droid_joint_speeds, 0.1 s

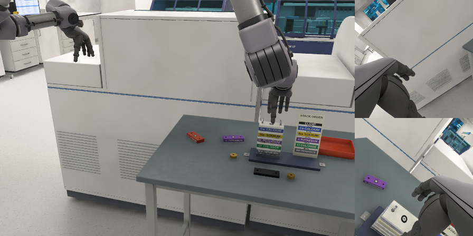R joints -19 26 99 24 -42 1, 371 -406 185, 0 0 -100, 100 5 0, 81, tips 15 1 124, 25 97 126, 5 97 125, -15 94 122, -37 88 109. L joints -21 44 126 25 -62 28, 397 395 359, 0 0 -100, -100 0 0, 96, tips 15 12 123, 26 -105 124, 5 -106 125, -16 -106 122, -40 -102 103. Torso joints 788. Base. Camera -784 -376 628, 89 26 -38, 28 -96 -1

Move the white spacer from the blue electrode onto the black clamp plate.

[0.08, -0.11, -0.21, -0.06, 0.09, -0.02, 0.30, 0.000, -0.025, 0.001, -0.003, -0.033, 0.000, 0.000, -0.033, 0.000, -0.007, 0.027, 0.002, 0.000, 0.000, 0.000, 0.01, 0.00, 0.00, 0.00, 0.00, -0.01, 0.00, 0.000, 0.000, 0.000, 0.000, 0.000, 0.000, 0.000, 0.000, 0.000, 0.000, 0.000, 0.000, 0.000, 0.000, 0.000, 0.000, 0.000, 0.000, 0.00]
